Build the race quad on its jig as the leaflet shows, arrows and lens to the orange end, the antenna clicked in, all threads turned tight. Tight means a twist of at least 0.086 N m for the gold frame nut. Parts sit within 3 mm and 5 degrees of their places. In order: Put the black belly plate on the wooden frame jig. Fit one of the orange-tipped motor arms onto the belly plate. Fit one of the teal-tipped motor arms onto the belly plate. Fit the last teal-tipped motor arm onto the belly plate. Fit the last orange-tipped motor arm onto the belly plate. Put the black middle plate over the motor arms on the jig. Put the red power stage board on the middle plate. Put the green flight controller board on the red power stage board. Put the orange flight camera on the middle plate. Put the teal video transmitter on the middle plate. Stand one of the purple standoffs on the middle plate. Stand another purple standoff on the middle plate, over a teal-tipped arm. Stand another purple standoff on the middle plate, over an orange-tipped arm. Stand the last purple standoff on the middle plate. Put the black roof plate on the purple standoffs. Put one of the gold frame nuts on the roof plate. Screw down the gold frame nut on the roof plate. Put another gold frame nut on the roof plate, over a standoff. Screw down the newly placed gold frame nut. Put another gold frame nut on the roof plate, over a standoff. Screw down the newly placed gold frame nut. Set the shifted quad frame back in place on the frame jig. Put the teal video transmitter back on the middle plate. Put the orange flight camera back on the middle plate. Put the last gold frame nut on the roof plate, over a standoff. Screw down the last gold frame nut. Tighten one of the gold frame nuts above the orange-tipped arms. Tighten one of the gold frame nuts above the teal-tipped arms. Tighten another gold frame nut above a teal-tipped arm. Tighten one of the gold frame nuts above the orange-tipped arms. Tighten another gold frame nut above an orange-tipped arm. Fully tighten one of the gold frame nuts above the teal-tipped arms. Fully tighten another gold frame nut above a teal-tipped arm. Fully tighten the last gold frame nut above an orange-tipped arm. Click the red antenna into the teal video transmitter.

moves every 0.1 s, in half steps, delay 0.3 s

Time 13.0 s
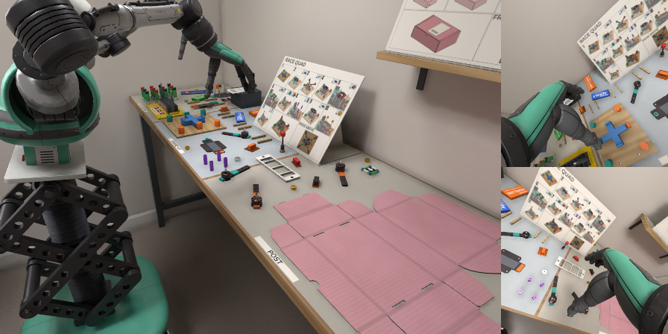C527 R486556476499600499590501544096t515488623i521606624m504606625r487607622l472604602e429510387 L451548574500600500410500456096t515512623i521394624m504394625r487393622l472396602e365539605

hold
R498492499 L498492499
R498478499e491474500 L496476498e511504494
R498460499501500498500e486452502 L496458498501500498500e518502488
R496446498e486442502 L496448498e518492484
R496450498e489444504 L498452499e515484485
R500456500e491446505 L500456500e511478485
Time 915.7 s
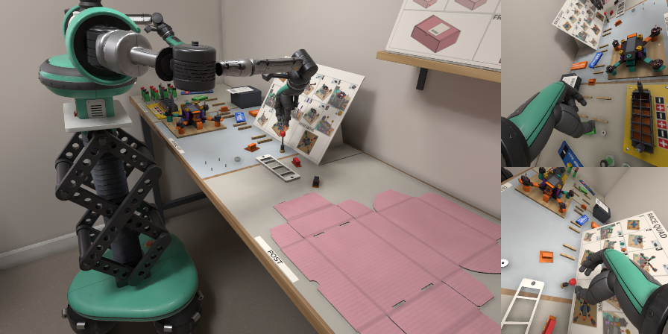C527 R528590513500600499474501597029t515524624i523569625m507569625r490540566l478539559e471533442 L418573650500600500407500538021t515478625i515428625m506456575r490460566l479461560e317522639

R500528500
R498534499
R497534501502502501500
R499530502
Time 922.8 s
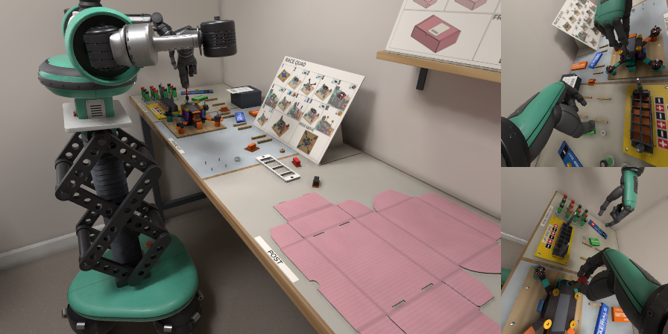C527 R433580591503600497478503598009t515534624i524556625m506559625r490543556l478542551e480524496 L418573649500600500407500538021t515478625i515428625m506456575r490460566l479461560e317522639

hold
hold
R500500500
R500494500e500490500
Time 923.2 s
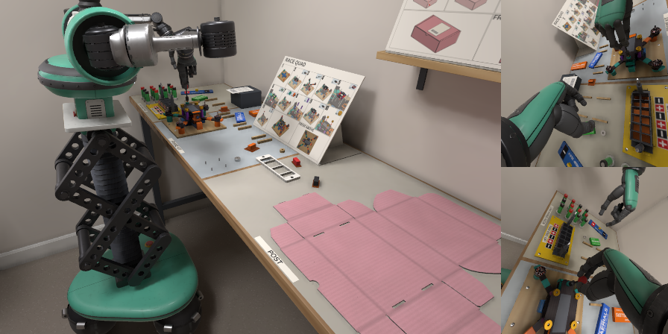C527 R433581591503600498478503598008t515534624i523555625m506559625r490543556l478542551e480525496 L418573649500600500407500538021t515478625i515428625m506456575r490460566l479461560e317522639

R500494500
hold
hold
hold
R500504500
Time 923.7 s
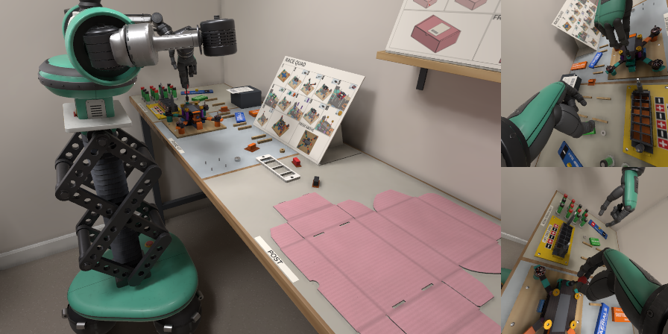C527 R433580591503600497478503598009t515533624i523556625m506559625r490543556l478542551e480523496 L418574649500600500407500538021t515478625i515428625m506456575r490460566l479461560e317522639

R499510502
hold
R500506500
hold
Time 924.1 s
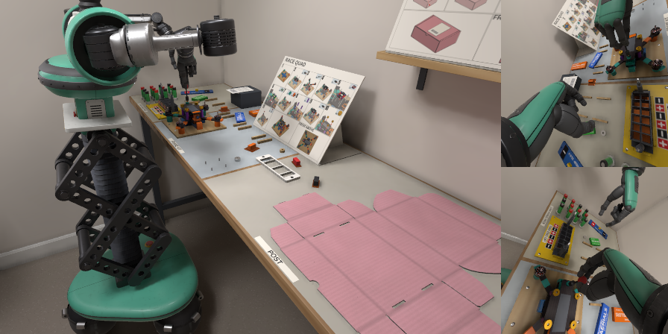C527 R433581591503600497478503598009t515533624i523556625m506559625r490543556l478542551e480523496 L418573649500600500407500538021t515478625i515428625m506456575r490460566l479461560e317522639

hold
R501498498
R501492498
R500492500
hold
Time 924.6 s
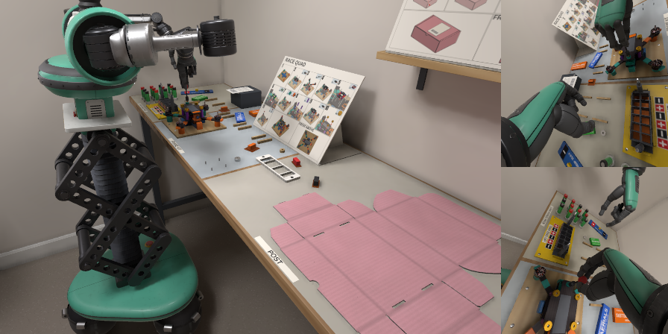C527 R433581592503600498478503598009t515534624i523556625m506559625r490543556l478542551e480524496 L418573649500600500407500538021t515478625i515428625m506456575r490460566l479461560e317522639

hold
hold
R500504500
R500508500
R500510500
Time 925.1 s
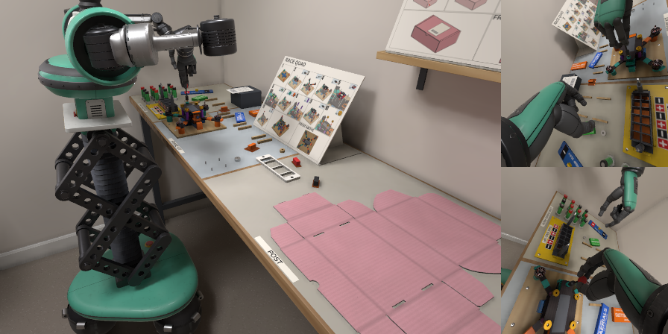C527 R433580592503600497478503598009t515533624i523556625m506559625r490543556l478542551e480523496 L418573649500600500407500538021t515478625i515428625m506456575r490460566l479461560e317522639

R500508500
hold
hold
R500500500
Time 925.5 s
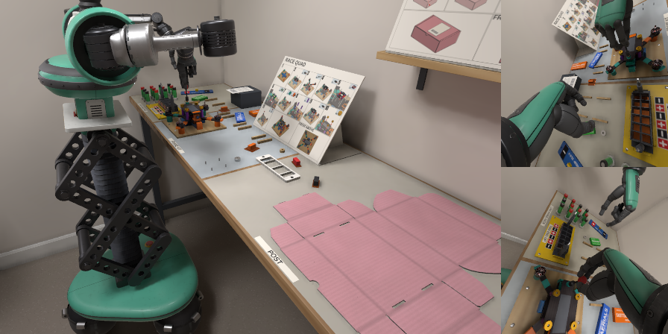C527 R433581592503600497478503598009t515533624i523556625m506559625r490543556l478542551e480524496 L418573649500600500407500538021t515478625i515428625m506456575r490460566l479461560e317522639

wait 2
R500504500t500513496m500493497
R501506498t501521492i498492497m500489495
R501508498t501523491i498491496m499488494
R501512498i498490496
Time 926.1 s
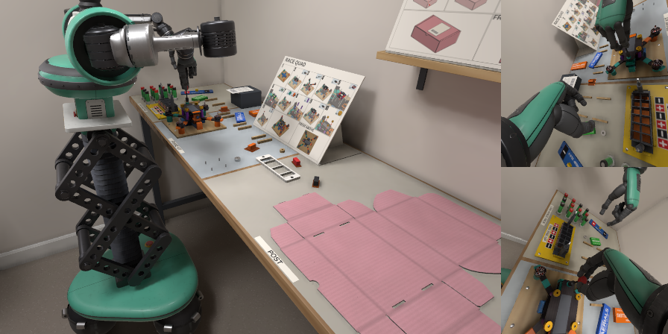C527 R433582592503600497478503598009t515533624i523556625m506559625r490543556l478542551e480524496 L418573649500600500407500538021t515478625i515428625m506456575r490460566l479461560e317522639

R500514500500500500500
R501516498t502522492
R501516498
hold
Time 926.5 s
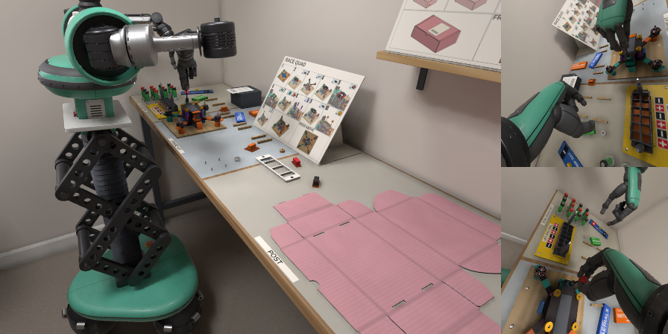C527 R433583592503600498478503598007t514535623i523554624m505559624r490543556l478542551e480525496 L418573649500600500407500538021t515478625i515428625m506456575r490460566l479461560e317522639

Rt503523491i498491496m500490496
hold
R502512501
R502506501
R502502501
R502496501
